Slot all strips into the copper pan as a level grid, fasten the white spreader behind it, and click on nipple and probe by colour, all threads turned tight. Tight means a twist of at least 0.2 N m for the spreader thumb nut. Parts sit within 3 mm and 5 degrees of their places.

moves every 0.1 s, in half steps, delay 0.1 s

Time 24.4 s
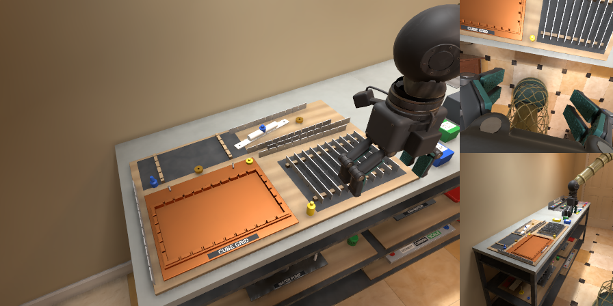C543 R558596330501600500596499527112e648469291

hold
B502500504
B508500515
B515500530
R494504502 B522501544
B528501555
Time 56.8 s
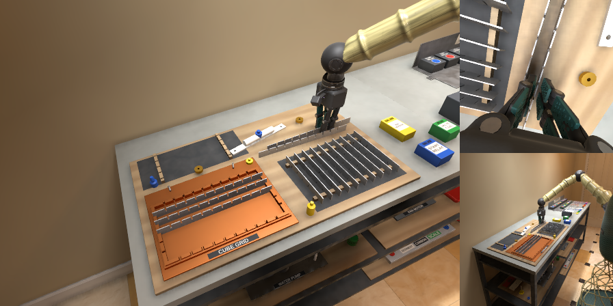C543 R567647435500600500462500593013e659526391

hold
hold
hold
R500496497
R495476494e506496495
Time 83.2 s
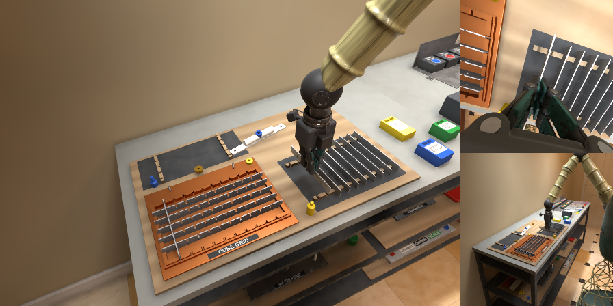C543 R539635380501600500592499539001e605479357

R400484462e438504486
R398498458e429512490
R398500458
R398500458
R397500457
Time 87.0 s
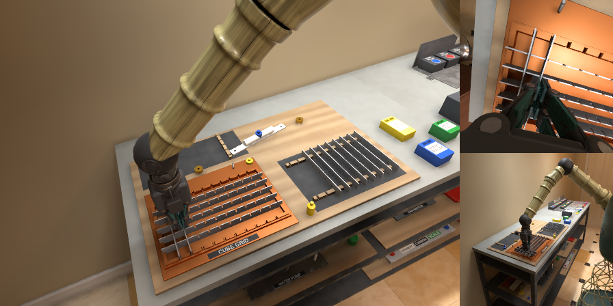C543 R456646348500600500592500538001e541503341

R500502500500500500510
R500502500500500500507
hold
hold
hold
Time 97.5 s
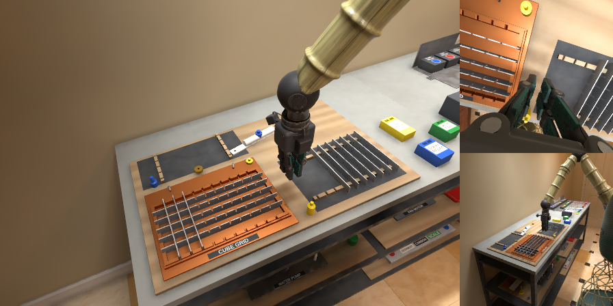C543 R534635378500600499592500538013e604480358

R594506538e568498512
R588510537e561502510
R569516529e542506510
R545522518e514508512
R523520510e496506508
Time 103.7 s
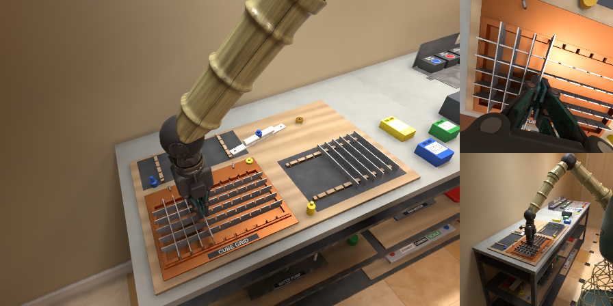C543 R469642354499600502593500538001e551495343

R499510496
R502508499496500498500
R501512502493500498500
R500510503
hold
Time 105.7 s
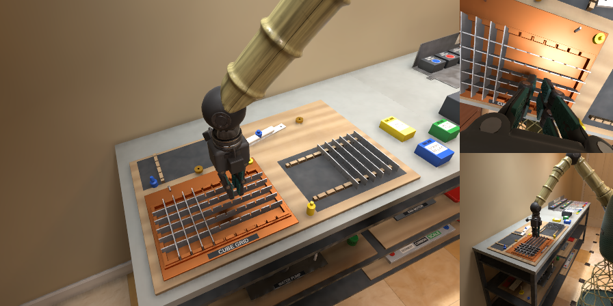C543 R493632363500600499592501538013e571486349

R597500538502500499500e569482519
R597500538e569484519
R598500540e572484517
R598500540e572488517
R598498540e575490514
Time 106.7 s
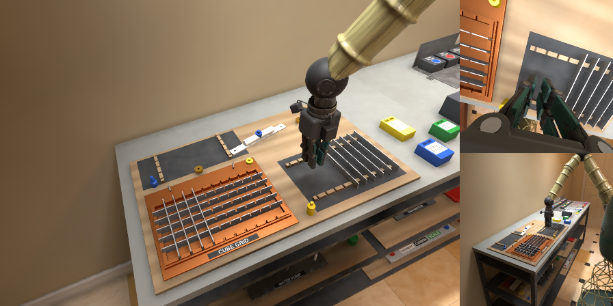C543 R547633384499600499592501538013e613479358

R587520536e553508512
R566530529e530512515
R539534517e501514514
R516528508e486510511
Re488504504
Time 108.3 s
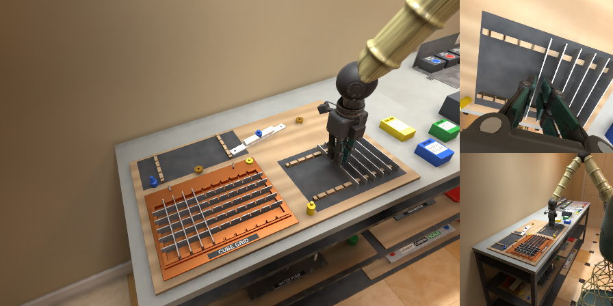C543 R565640391500600500592500538013e624482362

R499534498e478516517
R499530498
R500518500
R502506499
hold
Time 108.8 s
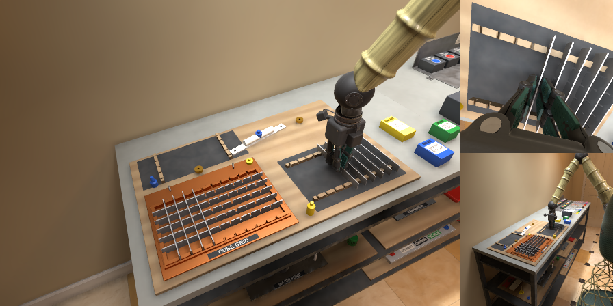C543 R565646390500600500592500538013e620485365

R499500498500500500487
hold
hold
hold
R500494500
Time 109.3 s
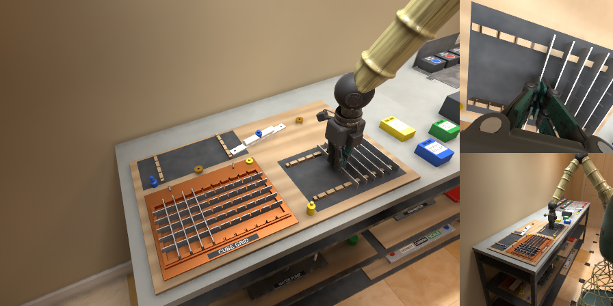C543 R565646390500600500592500538001e620485365

R500474500
R495452497
R469438484
R439440472e492478473
R413462464e458488482
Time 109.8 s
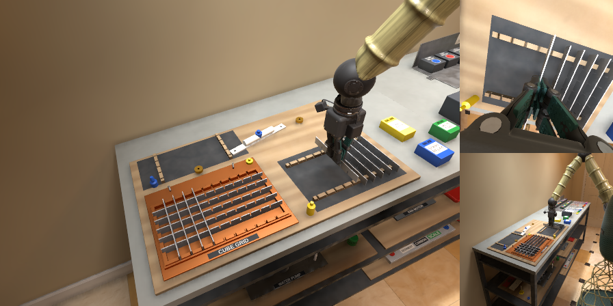C543 R560636388500600500592500538001e623481361

R400486462e429498490
R396498460e417504492
R395500458e420506492
R397500457e420508489
R398500458e422510488
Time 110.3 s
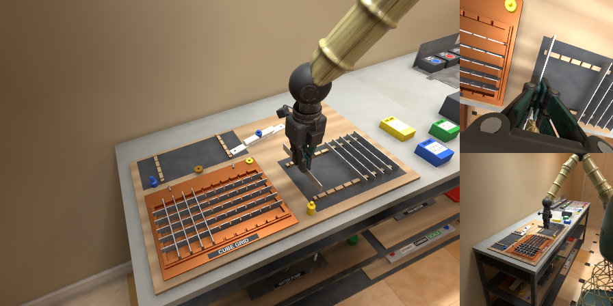C543 R533633378501600500592499538001e605479357

R396500460e422512485
R396500460e424516484
R398500458e425518483
R398500458e427518482
R398500458e427522479
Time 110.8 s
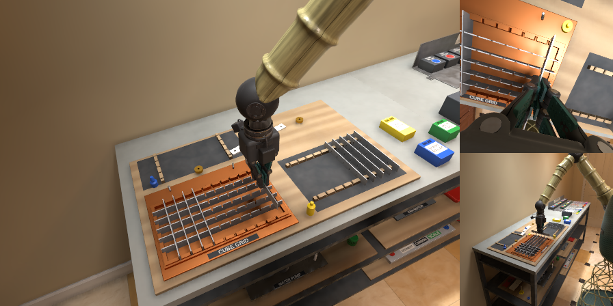C543 R502633366501600500592499538001e578484351

R398500458e427524479
R402506460e430526479
R410512464e432530482
R433518474e447528488
R459522484e464522493
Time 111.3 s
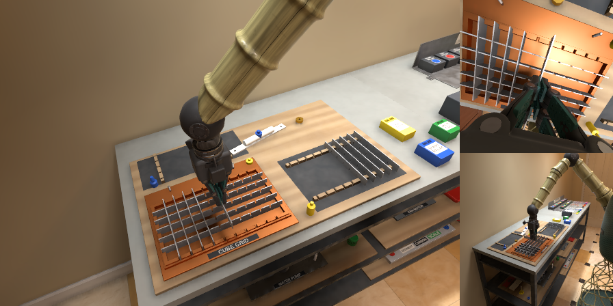C543 R478635357501600500592499538001e560491346

R484514492
hold
hold
hold
R500506500
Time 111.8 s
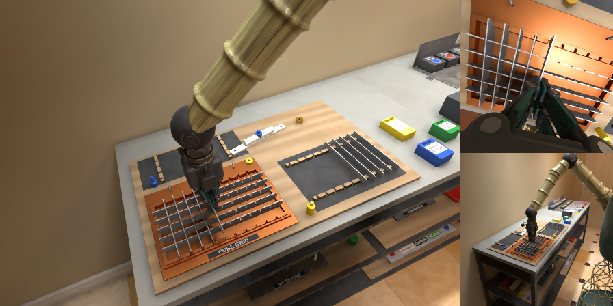C543 R476637356501600500592499538001e558492345

R500514500501502502500
R500526500504502502500
R500532500507500502500
R500524497
R502510496
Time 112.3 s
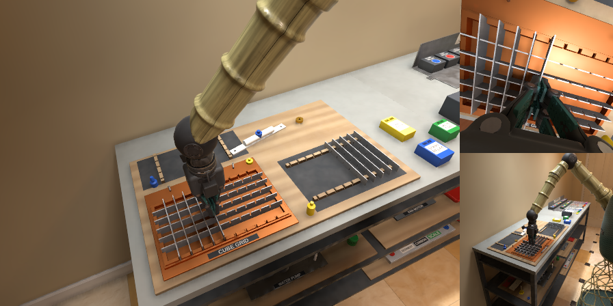C543 R476644356499600504593499538001e553494343

R502508499496500498500
R501512502493500498500
R498512501
hold
hold
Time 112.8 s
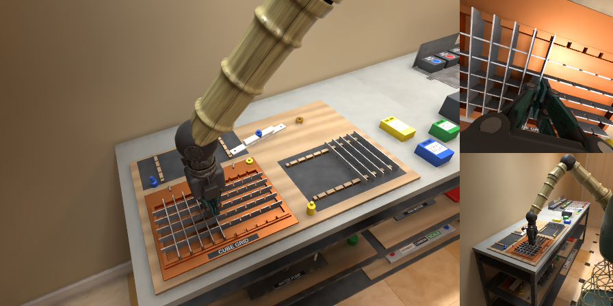C543 R476646356500600500593500538001e553496346

hold
hold
R500502500499500498510
R500502500499500498507
hold
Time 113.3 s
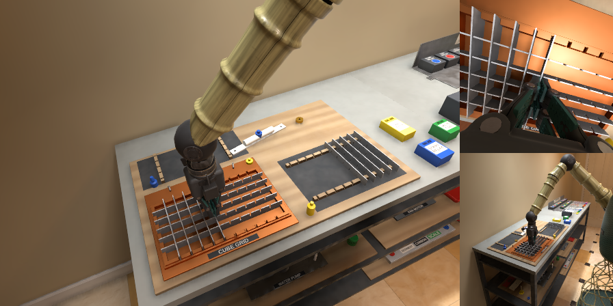C543 R475646356501600500593499538008e553497346

hold
R503494500
R506476501
R514456504e532474502
R538444516e556462509
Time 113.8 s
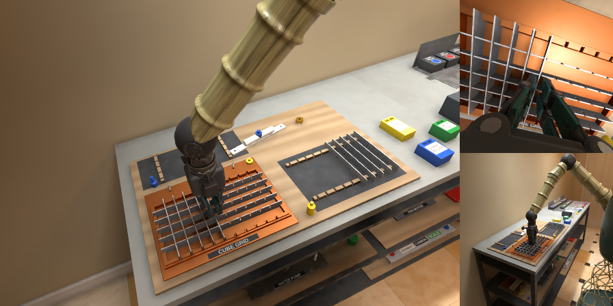C543 R476643356501600500593499538013e554496346

R565446527e574456513
R583462534e579460516
R593478536e577468520
R597492538e575474520
R598498540e573480521
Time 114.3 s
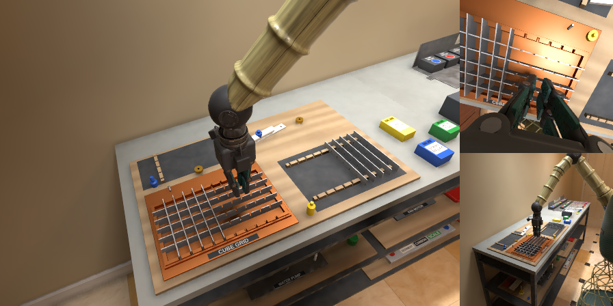C543 R499632365500600500593500538013e577484351

R598500540e572484520
R598500540e573484518
R597500538e572486517
R597498538e574488516
R598500540e577490513
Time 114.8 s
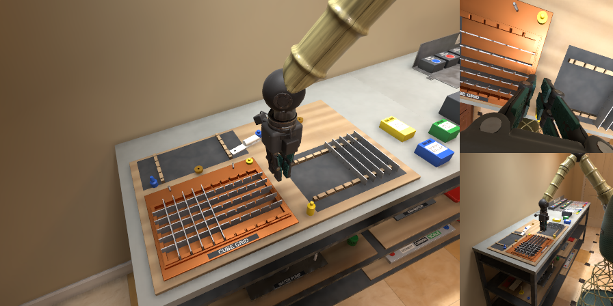C543 R524632374500600499593500538013e594481355

R596500541e577492510
R596500541e577494510
R597498538e579494509
R598500540502500499500e577498507
R595506539e573502506
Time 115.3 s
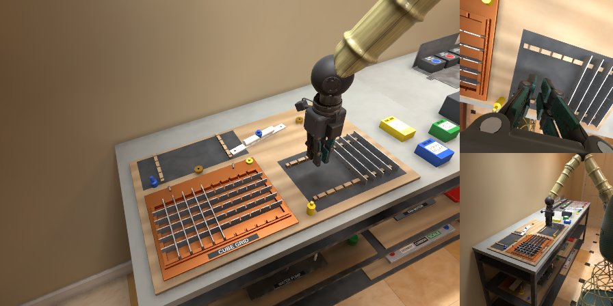C543 R551632385500600499593500538013e617479358

R590516539e560508508
R579526535e546512512
R553534522e517512515
R527532512e493512513
R508520504
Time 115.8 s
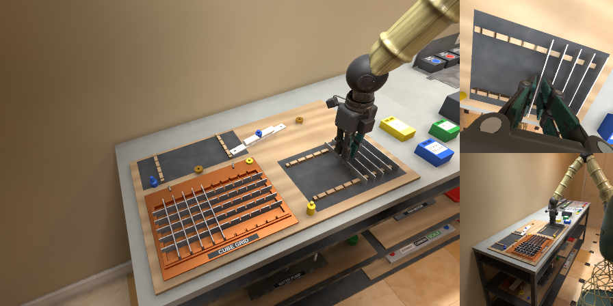C543 R571639393500600499593500538013e632482363

hold
hold
hold
R497516500
R497532500
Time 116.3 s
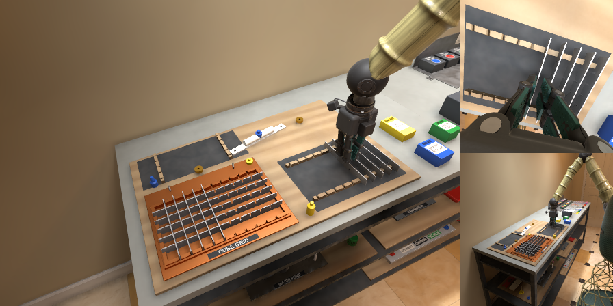C543 R571642393500600500593500538013e630483363

R499530498
R500518500
R502506499
hold
R499500498
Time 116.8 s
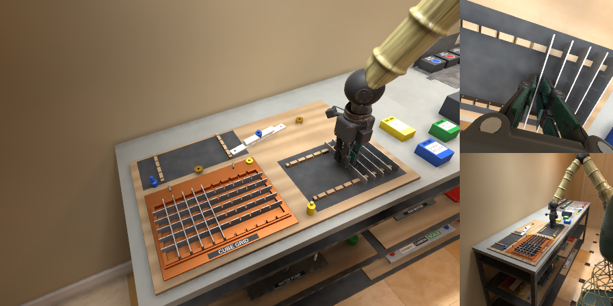C543 R572646393500600500593500538013e626485365

R497500500500500500487
hold
hold
hold
R502496499
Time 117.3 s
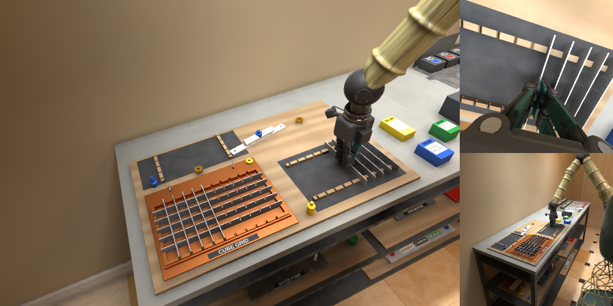C543 R571646393500600500593500538001e625485366

R502474499
R495450497e534480478
R468438485e519476472
R438442473e488478472
R413464467e451484480
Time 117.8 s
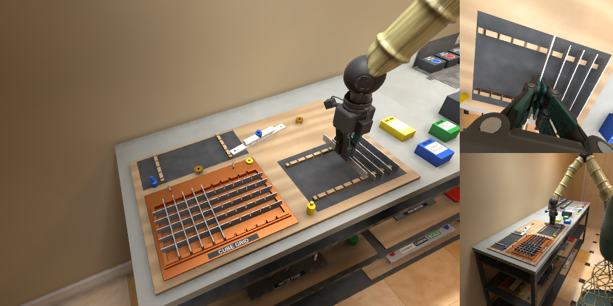C543 R565635390500600500593500538001e628480360

R400486462e427494492
R398498458e418500496
R398500458e418504493
R397500457e420506492
R396500455e420508489
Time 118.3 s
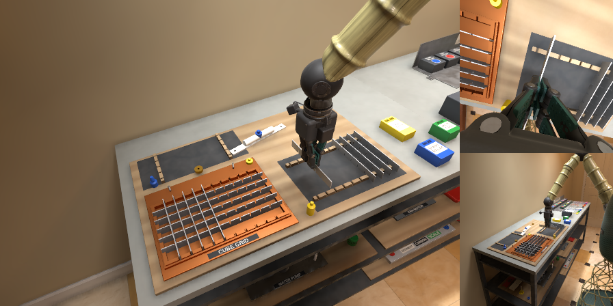C543 R540633381501600500593499538001e610479357

R397500457e422510488
R396500460e423512487
R398500458e425516486
R398500458e425518483
R396500460e427518482
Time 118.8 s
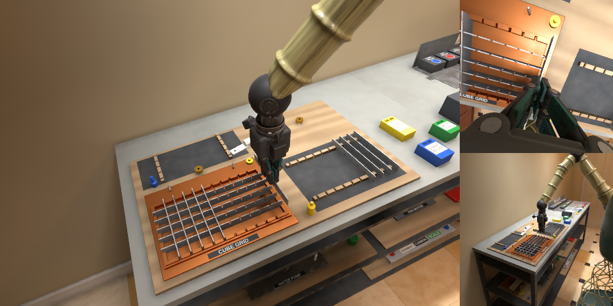C543 R509633369501600500593499538001e583483352

R396502460e427522482
R402506460e427524482
R410512464e432526482
R435518473e446526490
R461522483
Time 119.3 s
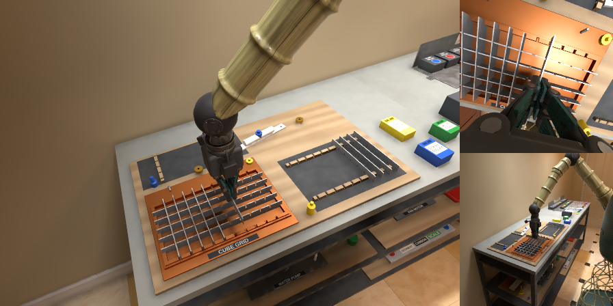C543 R484636359502600500593498538001e564489348

R482514494
hold
hold
hold
hold
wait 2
